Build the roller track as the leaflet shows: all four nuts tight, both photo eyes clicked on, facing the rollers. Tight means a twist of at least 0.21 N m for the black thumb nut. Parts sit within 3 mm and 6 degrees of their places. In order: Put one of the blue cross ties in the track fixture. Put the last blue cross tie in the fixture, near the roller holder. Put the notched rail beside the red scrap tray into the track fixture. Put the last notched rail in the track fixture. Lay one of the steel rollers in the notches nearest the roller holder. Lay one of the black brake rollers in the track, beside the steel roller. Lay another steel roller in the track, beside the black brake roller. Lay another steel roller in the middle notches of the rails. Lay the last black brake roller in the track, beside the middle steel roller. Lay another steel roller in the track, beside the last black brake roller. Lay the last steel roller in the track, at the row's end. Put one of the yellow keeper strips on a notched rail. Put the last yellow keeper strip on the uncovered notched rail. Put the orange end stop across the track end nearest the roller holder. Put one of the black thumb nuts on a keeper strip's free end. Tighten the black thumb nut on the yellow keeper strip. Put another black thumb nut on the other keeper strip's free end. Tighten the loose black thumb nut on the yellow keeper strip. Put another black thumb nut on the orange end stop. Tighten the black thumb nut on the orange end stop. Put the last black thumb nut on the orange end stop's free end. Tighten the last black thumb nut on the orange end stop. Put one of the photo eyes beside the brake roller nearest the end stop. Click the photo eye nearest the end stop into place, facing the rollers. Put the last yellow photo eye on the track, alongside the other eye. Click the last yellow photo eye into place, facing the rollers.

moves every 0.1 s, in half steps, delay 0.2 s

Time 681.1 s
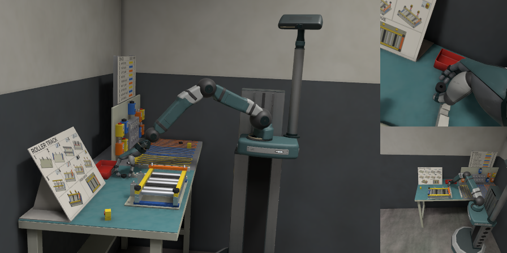C511 R426655711492593465402500521038t515520624i524573626m506573625e523548742

Rt500504500i500494500m500495500
Rt500504500i500494500m500495500
Rt500504500i500493500m500495500
Rt500499500i500498500m500497500
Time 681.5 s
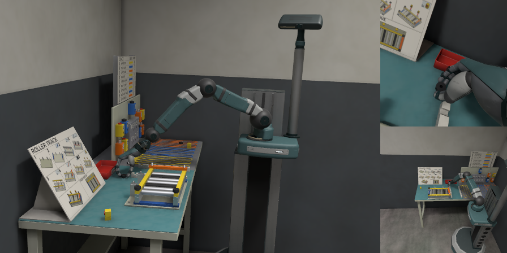C511 R426655711492593465402500521024t515527624i524565626m507567625e523548742

Rt500504499i499497499m500498499
Rt501509498i499496498m500497498
Rt501513497i499495498m500496498
hold
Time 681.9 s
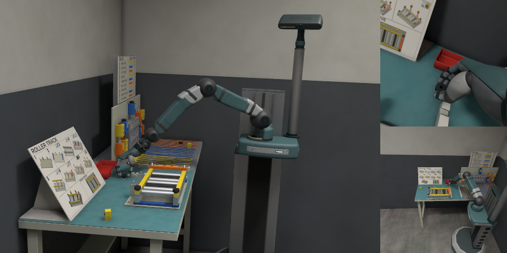C511 R426655711492593465402500521022t515526625i524562626m507564625e523548742

Ri499494498m499495498
hold
hold
hold
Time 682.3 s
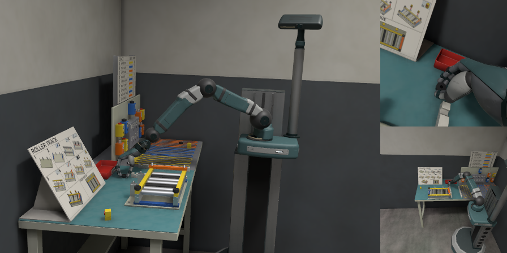C511 R426655711492593465402500521020t515528624i524561625m506564625e523548742

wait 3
R500496500
R500492500
R500478500
R500460500
R500434500
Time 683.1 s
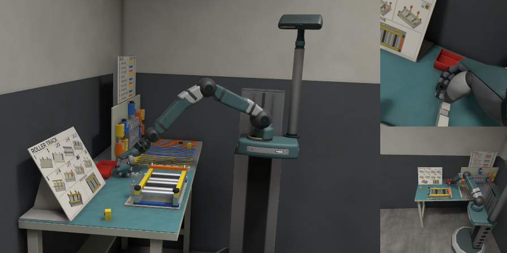C511 R426654711492593465402500521020t515528624i524561625m506564625e523548742

R500410500
R507398498
R521404496500498500500
R542424490501496498500
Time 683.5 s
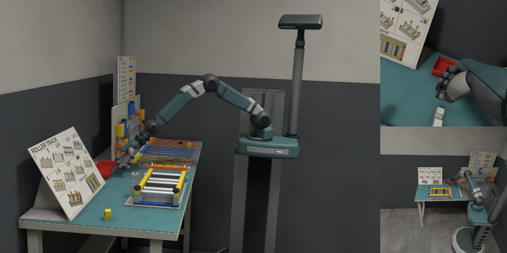C511 R426642711492593465402500521020t515528624i524561625m506564625e527541743

R565448483501494498500
R586468479500494500500
R603482477500492500500
R608494474501490498500
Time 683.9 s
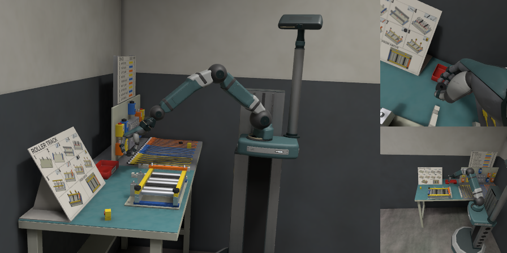C511 R434626710493593465402500519020t515528624i524561625m506564625e537529744

R605502474500490497500
R582516478500492497500
R546534488
R516538493
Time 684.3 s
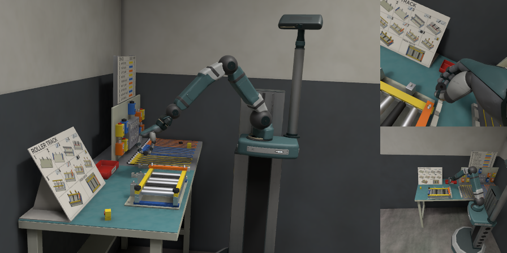C511 R455624705495593464401500513020t515528624i524561625m506564625e549518744

hold
hold
hold
hold
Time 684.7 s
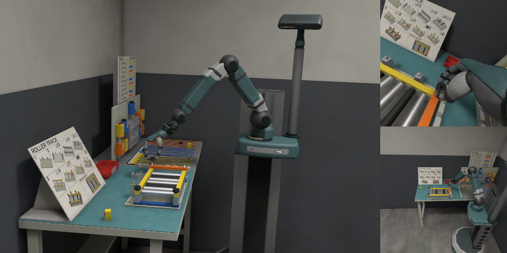C511 R460629704497593464401501511020t515528624i524561625m506564625e550518743

hold
hold
R500504500
R498508499
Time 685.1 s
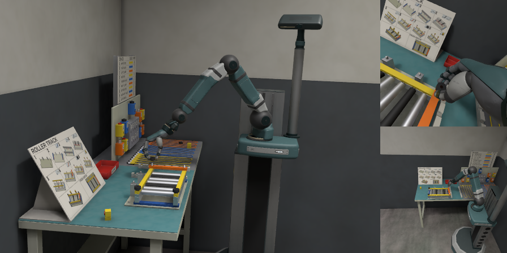C511 R461629704497593464401501511020t515528624i524561625m506564625e550518743

R498512499
R498514499500498503500
R500514500
R500512500
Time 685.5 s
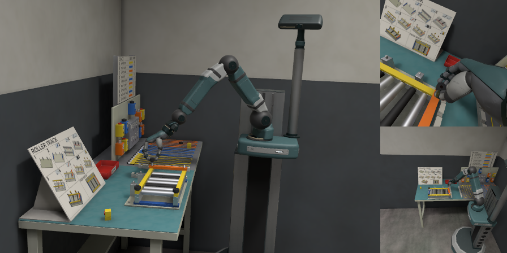C511 R460631703497593464401501511020t515528624i524561625m506564625e549519743

R500512500
R500512500
R500510500
R500506500
